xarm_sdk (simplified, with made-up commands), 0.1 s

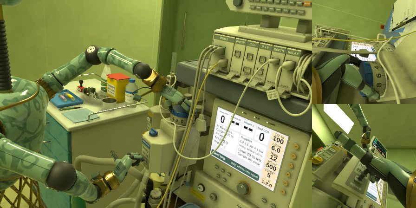R 455 84 1037, 70 68 -20, 25 2 97, 8, tips 104 15 35, 17 37 100, 4 34 54. L 571 170 1192, 43 36 -83, -81 56 -17, 78, tips 12 8 104, 17 -82 105, 3 -83 105. Camera 533 -752 1571, -6 93 -36, 99 9 8
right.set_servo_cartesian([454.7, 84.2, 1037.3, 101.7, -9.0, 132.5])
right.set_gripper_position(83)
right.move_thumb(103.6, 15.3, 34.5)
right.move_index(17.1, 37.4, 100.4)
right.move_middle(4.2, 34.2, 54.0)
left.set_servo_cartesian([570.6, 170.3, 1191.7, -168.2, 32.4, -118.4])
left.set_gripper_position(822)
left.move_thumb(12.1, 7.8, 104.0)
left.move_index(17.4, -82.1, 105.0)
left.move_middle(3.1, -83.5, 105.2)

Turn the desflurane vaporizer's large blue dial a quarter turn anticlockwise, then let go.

right.set_servo_cartesian([460.4, 87.0, 1036.9, 101.7, -8.8, 132.3])
right.set_gripper_position(173)
right.move_thumb(104.1, 15.2, 34.5)
right.move_index(24.1, 54.4, 106.4)
right.move_middle(4.2, 34.3, 54.0)
left.set_servo_cartesian([574.0, 172.1, 1189.2, -168.8, 31.1, -109.8])
left.set_gripper_position(666)
left.move_thumb(12.1, -20.2, 107.1)
left.move_index(17.1, -63.8, 106.1)
left.move_middle(3.2, -72.7, 105.3)
